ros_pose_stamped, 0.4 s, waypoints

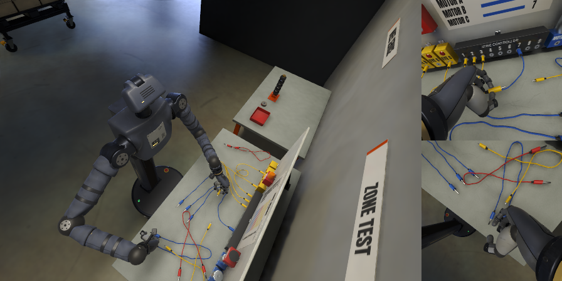R 353 -379 142, -72 27 -64, 70 23 -68, 14, tips 17 27 106, 17 67 108, 7 44 74, -10 41 66, -22 39 59. L 546 49 106, 5 -43 -90, -97 -23 6, 1, tips 17 -34 107, 20 -55 109, 7 -45 63, -10 -43 56, -22 -42 51. Base. Camera 626 -419 1311, -23 52 -82, 83 54 11
right_pose: {position: {x: 0.3530, y: -0.3794, z: 0.1416}, orientation: {x: -0.600, y: -0.680, z: 0.151, w: 0.395}}
right_gripper: {position: 0.0137}
right_thumb: {thumb_x: 0.0172, thumb_y: 0.0268, thumb_z: 0.1063}
right_index: {index_x: 0.0173, index_y: 0.0671, index_z: 0.1076}
right_middle: {middle_x: 0.0065, middle_y: 0.0438, middle_z: 0.0741}
right_ring: {ring_x: -0.0102, ring_y: 0.0405, ring_z: 0.0660}
right_little: {little_x: -0.0217, little_y: 0.0388, little_z: 0.0594}
left_pose: {position: {x: 0.5457, y: 0.0489, z: 0.1057}, orientation: {x: 0.768, y: -0.601, z: 0.155, w: 0.159}}
left_gripper: {position: 0.0011}
left_thumb: {thumb_x: 0.0169, thumb_y: -0.0340, thumb_z: 0.1066}
left_index: {index_x: 0.0198, index_y: -0.0554, index_z: 0.1086}
left_middle: {middle_x: 0.0067, middle_y: -0.0447, middle_z: 0.0626}
left_ring: {ring_x: -0.0100, ring_y: -0.0431, ring_z: 0.0558}
left_little: {little_x: -0.0219, little_y: -0.0419, little_z: 0.0509}
base: {forward: 0.0000, left: 0.0000, turn_left: 0.000}

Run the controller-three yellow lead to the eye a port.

right_pose: {position: {x: 0.3530, y: -0.3792, z: 0.1416}, orientation: {x: -0.600, y: -0.680, z: 0.151, w: 0.394}}
right_gripper: {position: 0.0143}
right_thumb: {thumb_x: 0.0171, thumb_y: 0.0268, thumb_z: 0.1063}
right_index: {index_x: 0.0173, index_y: 0.0669, index_z: 0.1076}
right_middle: {middle_x: 0.0065, middle_y: 0.0439, middle_z: 0.0742}
right_little: {little_x: -0.0211, little_y: 0.0389, little_z: 0.0591}
left_pose: {position: {x: 0.5665, y: 0.1367, z: 0.1214}, orientation: {x: 0.853, y: -0.467, z: 0.172, w: 0.155}}
left_gripper: {position: 0.0000}
left_thumb: {thumb_x: 0.0189, thumb_y: -0.0459, thumb_z: 0.1007}
left_index: {index_x: 0.0209, index_y: -0.0436, index_z: 0.1017}
left_ring: {ring_x: -0.0101, ring_y: -0.0434, ring_z: 0.0555}
left_little: {little_x: -0.0216, little_y: -0.0420, little_z: 0.0510}
